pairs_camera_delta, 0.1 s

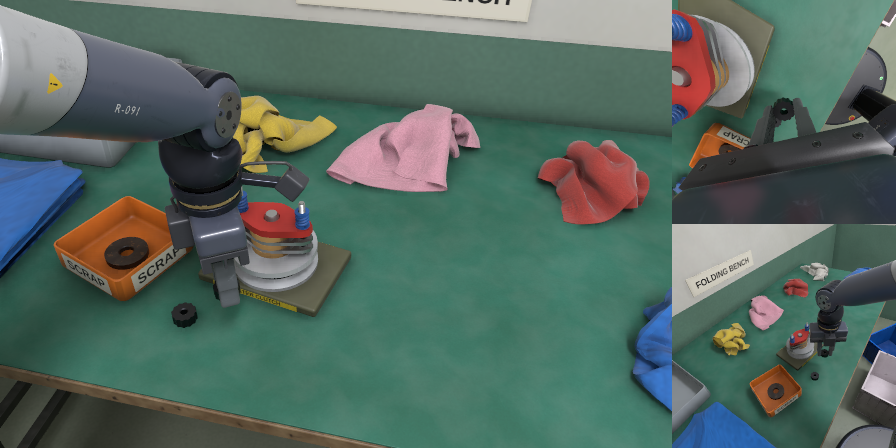R -124 68 670, 1 77 64, 33 60 -73, 28. Camera 559, 0 -77 -64

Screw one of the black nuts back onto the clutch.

position x=+4 y=-40 z=-28 rotation rx=+0.0 ry=-5.0 rz=-4.2 grip=-28
